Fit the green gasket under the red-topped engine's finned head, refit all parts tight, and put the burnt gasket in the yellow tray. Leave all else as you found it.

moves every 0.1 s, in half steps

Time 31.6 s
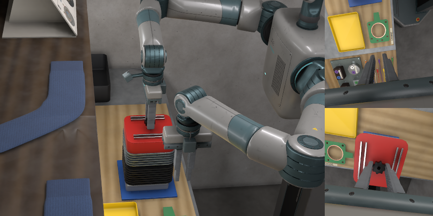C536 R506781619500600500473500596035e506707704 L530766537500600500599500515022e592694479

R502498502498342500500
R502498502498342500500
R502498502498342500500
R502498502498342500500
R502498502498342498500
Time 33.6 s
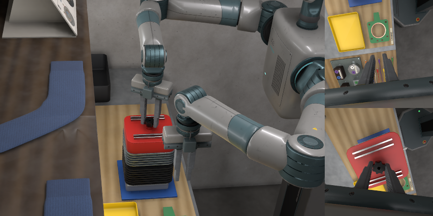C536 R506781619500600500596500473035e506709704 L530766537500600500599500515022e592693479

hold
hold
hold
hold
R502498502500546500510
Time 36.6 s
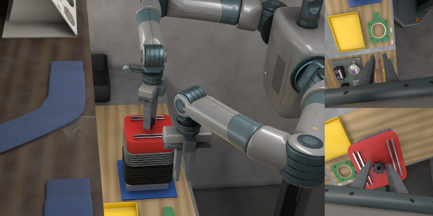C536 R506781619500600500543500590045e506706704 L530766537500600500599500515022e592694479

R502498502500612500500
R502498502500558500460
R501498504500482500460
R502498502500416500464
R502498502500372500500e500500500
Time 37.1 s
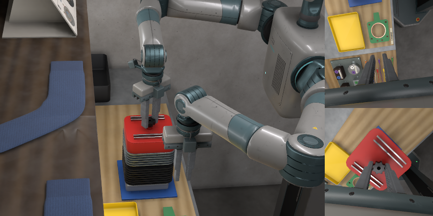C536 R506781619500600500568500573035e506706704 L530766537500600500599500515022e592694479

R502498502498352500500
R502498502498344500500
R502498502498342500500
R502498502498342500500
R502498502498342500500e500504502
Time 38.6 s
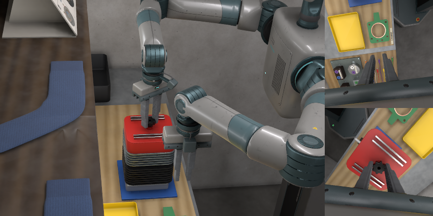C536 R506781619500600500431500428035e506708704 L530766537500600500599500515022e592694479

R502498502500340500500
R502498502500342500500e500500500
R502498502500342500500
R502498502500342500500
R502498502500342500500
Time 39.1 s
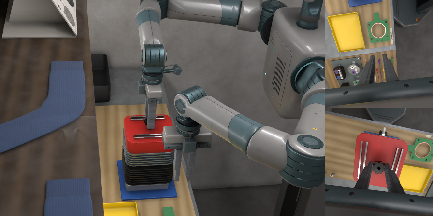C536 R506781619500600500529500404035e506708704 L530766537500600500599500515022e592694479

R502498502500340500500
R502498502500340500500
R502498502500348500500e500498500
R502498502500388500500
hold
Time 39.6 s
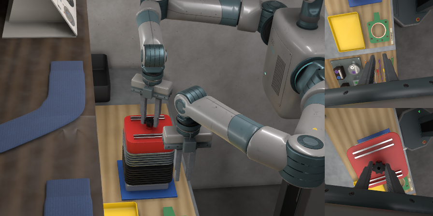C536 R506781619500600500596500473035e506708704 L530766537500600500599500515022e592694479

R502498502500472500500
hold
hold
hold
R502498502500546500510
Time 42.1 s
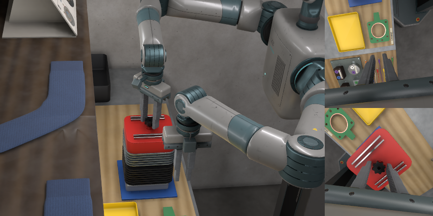C536 R506781619500600500432500573045e507705704 L530766537500600500599500515022e592694479

R502498502500474500460
R502498502500410500460
R502498502500368502490
R502498502500348502490e500502500
R501498504498342500490
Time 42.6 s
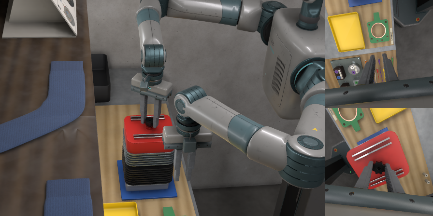C536 R506781619500600500406500534035e506706704 L530766537500600500599500515022e592694479

R501498504500340500500
R501496504500340500500
R501496504498340500500
R501496504498340500500
R502496502498340500500e500502500
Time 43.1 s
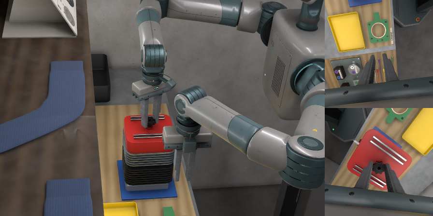C536 R506781619500600500425500434035e506707704 L530766537500600500599500515022e592695479

R502496502500340500500
R502496502500340500500
R500496502500340500500
R500496502498340500500
R500496502498338500500
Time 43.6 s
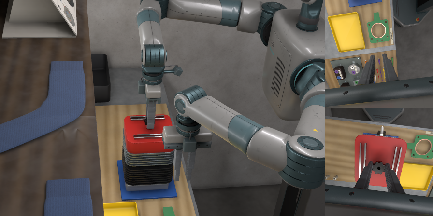C536 R506781619500600500522500402035e506708704 L530766537500600500599500515022e592695479

R500494502498350500500e500500502
R500492502498392500500
R500490502498438500500
R502492502
hold
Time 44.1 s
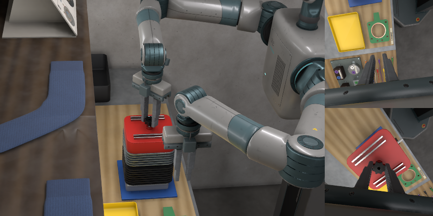C536 R506780619500600500579500438035e506707704 L530766537500600500599500515022e592694479

hold
hold
R502494502
R503478505
R504462511
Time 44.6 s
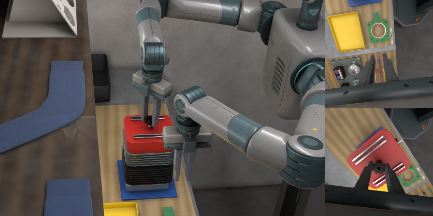C536 R506779619500600500579500439035e506707704 L530766537500600500599500515022e592694479

R508456538
R514462569500502500500
R519482610500506500500
R523502639500508500500
R526518650502510498500
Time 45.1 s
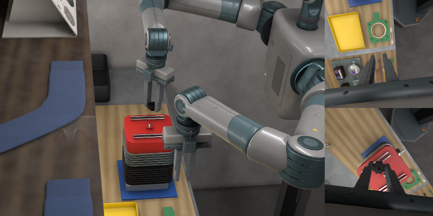C536 R508774635499600499577500437035e509704718 L530766537500600500599500515022e592694479

R526526646502512498500
R523538629502514498500e540522620
R521550615502514498500
R521570613500514500500
R522586619500514500500
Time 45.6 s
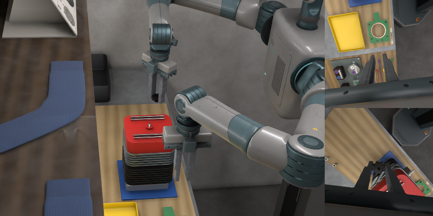C536 R512783659500600500572500430035e517709742 L530766537500600500599500515022e593694479

R523598627500514500500
R524604633500516500500
R524606633500516500500e582552610
R524606631500516500500e587544604
R524604631500514500500
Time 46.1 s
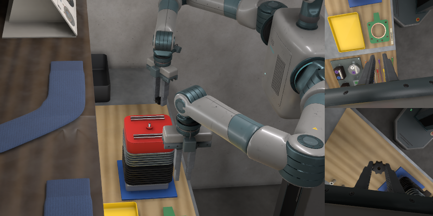C536 R516804684500600499564499423035e531720764 L530766537500600500599500515022e593694479

R525604629500514500500
R524604631502512500500
R525606629502512500500
R523610627
R520612618500508500500
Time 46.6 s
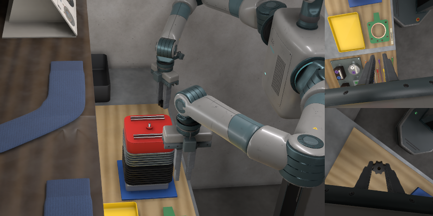C536 R520825709501600500558499418035e550726781 L530766537500600500599500515022e592694479

R518612594
R512606567
R509586536e504524499
R503562517502500502500
R503534505
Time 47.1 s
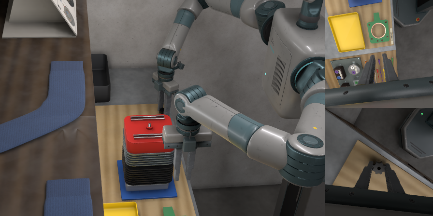C536 R522843720501600500557499418035e556731785 L530766537500600500599500515022e592694479

hold
hold
R502500500
hold
hold
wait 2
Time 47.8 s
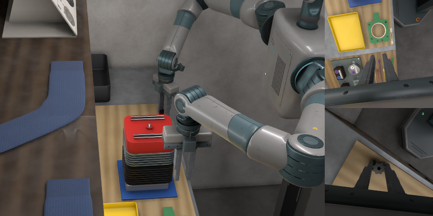C536 R522844720501600500557500418035e556732784 L530766537500600500599500515022e592694479

R502500500500500500516
hold
hold
R502498500
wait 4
R500498498
hold
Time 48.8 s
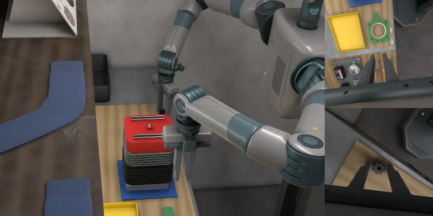C536 R522844720501600500557500418051e556732784 L530766537500600500599500515022e592694479

hold
hold
R502478498
R503456496
R500422486
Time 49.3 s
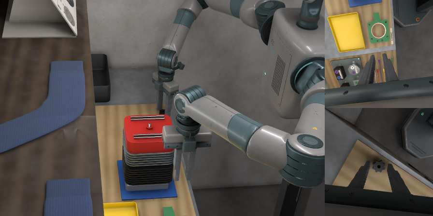C536 R522841719500600500556500417051e556731784 L530766537500600500599500515022e592694479

R497398467500502500500
R492380436500506500500
R488370409500508500500
R485368388500512500500e423466450
R482368378500516500540
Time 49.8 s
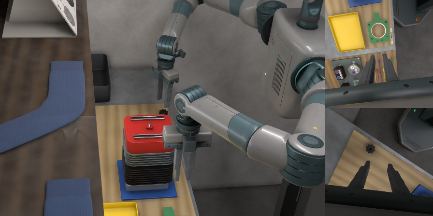C536 R520818705500600500552500415051e551726782 L530766537500600500599500515022e592694479

R481370374500520500540
R483370372500522500540
R483370372500522500540
R484370370500522500532e401444394
R482376366500524500500e403440384
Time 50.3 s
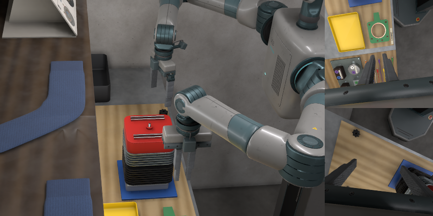C536 R516793680500600500539500408128e532717766 L530766537500600500599500515022e592694479

R481384361500524498500e408436373 Le496500501
R480398353500524498500
R479412345500524500500
R477428335500522500500
R476440330498520500500e437462330
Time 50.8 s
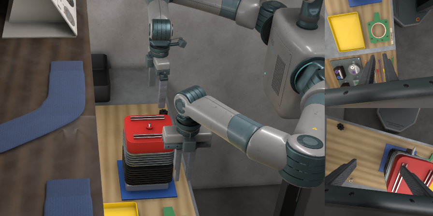C536 R511775651500600501524501403128e515706739 L530766537500600500599500515022e592694479

R476452328498518500500
R479464335498516502500
R481482358498512502500
R485504386498508502500
R491526430
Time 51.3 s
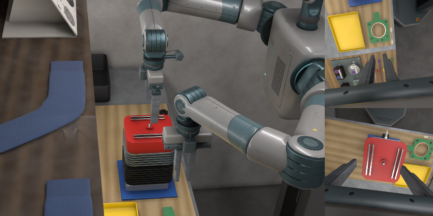C536 R507770622501600501515501401128e507702709 L530767537500600500599500515022e592694479

R495538465
R500532490
R500518498
hold
hold
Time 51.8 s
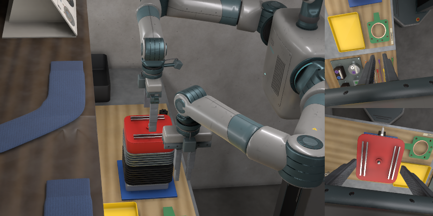C536 R506775619500600500515500401128e507705704 L530766537500600500599500515022e592694479

hold
hold
hold
hold
R503498507
R503498507
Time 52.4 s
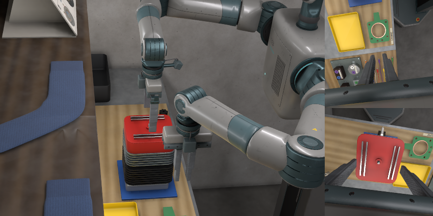C536 R506775619500600500515500401128e507706704 L530766537500600500599500515022e592694479

hold
hold
hold
R502514502
R502528502
R502546502502502500500
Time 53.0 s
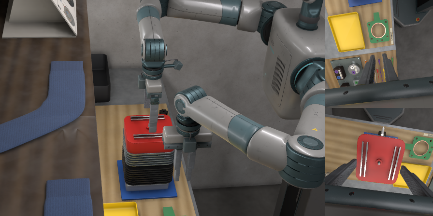C536 R506777619500600500515500401128e507707704 L530766537500600500599500515022e592694479

R501550504
R502546502
R504536503
R504522503
hold
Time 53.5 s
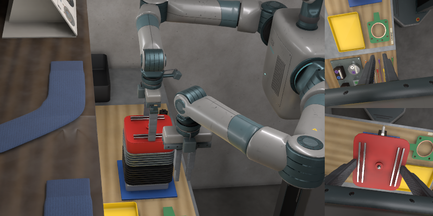C536 R506785619500600501514501401128e506712704 L530766537500600500599500515022e592694479

hold
hold
hold
R501502504500498500460
R501502504500498500460
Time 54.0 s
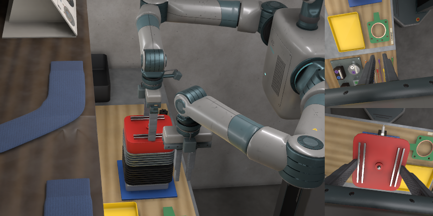C536 R506785619500600500514500401121e506712704 L530766537500600500599500515022e592694479

R501502504500498500460
R501502504500500500490
R501502504500500500490
R502502502500500500490
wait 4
R501488504
R501472504
R501456504
R502438502
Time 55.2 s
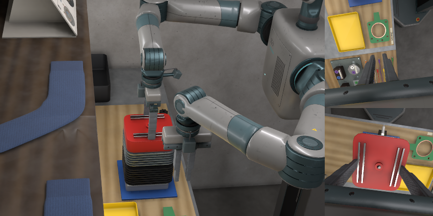C536 R506783619500600500514500401121e506711704 L530767537500600500599500515022e592694479

R504416503e502448498
R503400505e504438501
R501400518e506438513
R498412538
R490436575
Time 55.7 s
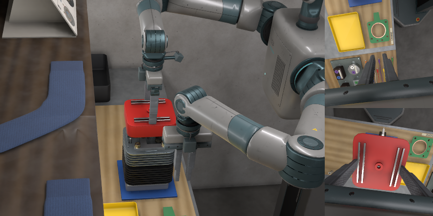C536 R506767621500600500514500401121e507700706 L530766537500600500599500515022e593694479

R485458613
R482482641500502500500
R480498657
R482514659502504500500e541520640
R482526657e549522639
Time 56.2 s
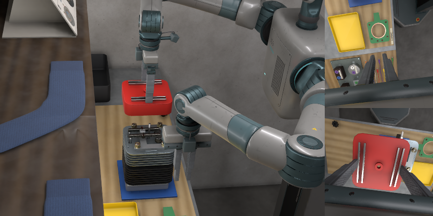C536 R502764645499600500513500401121e512700730 L530766537500600500599500515022e592694479

R483544651502506498500e553532630
R482558645e558538624
R483574639500506500500e560550612
R484586633e561552603
R484594627500504500500e561552592
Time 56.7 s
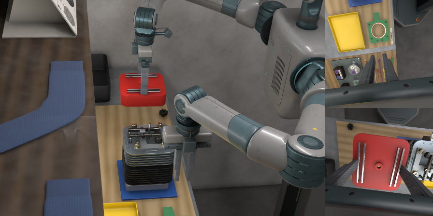C536 R498776673500600500510500401121e524708755 L530766537500600500599500515022e593694479

R485598625502504500500e562548584
R487600621502506500500e563548578
R485598621e562544570
R487600621500504500500e563544564
R485598621500504500500e558536556
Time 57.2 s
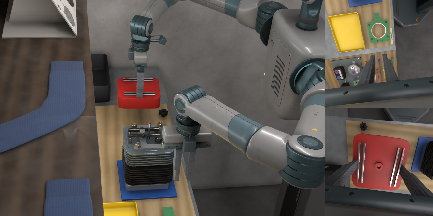C536 R494796697500600500508500400121e536717770 L530766537500600500599500515022e593695479

R487602621
R486602619502504500500
R487604613
R488608605
R492604580502502502500
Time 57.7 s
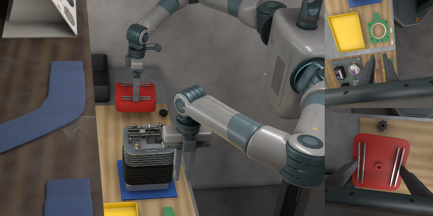C536 R491818719501600500506500400121e546724779 L530766537500600500599500515022e593694479

R496596554
R500574528
R502552512
R502526502500500500500
hold
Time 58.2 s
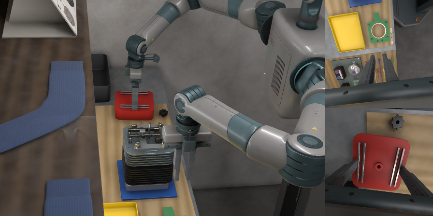C536 R490833726500600501505501400121e548730779 L530766537500600500599500515022e592694479

hold
hold
hold
R502500498500500500510
hold
